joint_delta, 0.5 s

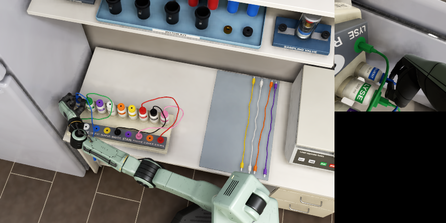R joints -66 59 37 -67 -48 -8, 608 711 900, 92 -26 -29, 29 96 4, 1, tips 20 42 128, 24 70 133, 8 54 76, -13 52 67. Torso joints 440. Base. Camera -177 210 2530, 41 4 -91, 6 -100 -2

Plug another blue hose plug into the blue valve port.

R479481553517467469510t501494501i499507498m500500510r500496510 B500500500
